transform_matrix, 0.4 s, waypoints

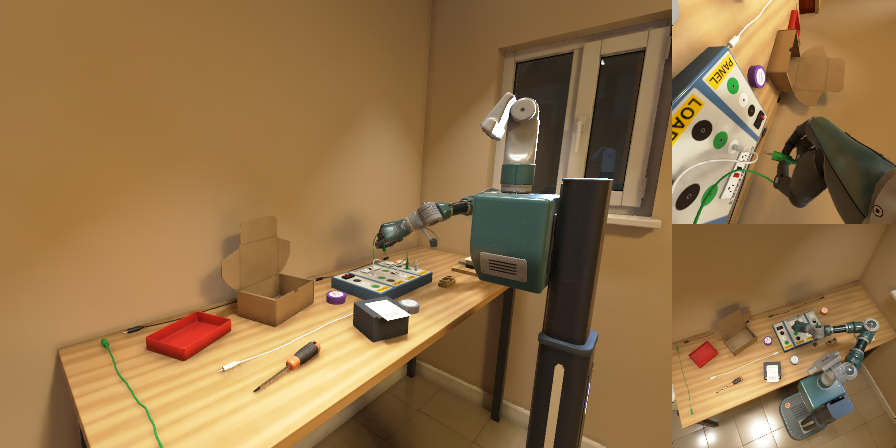R 527 -95 164, 72 -23 -66, 29 96 -1, 1, tips 17 35 106, 18 56 109, 6 45 63, -10 43 55, -22 42 50. Base. Camera -202 918 453, 68 -71 -16, -72 -70 2
matrix: -0.632 0.294 0.717 0.527 0.190 0.956 -0.225 -0.095 -0.751 -0.006 -0.660 0.164; gripper: 0.001; thumb: 0.017 0.035 0.106; index: 0.018 0.056 0.109; middle: 0.006 0.045 0.063; ring: -0.010 0.043 0.055; little: -0.022 0.042 0.050
base: 0.000 0.000 0.000

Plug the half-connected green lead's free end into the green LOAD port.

matrix: -0.589 0.314 0.745 0.527 0.196 0.949 -0.245 -0.094 -0.784 0.002 -0.621 0.097; gripper: 0.000; thumb: 0.018 0.045 0.101; index: 0.020 0.046 0.103
base: 0.000 0.000 -0.001
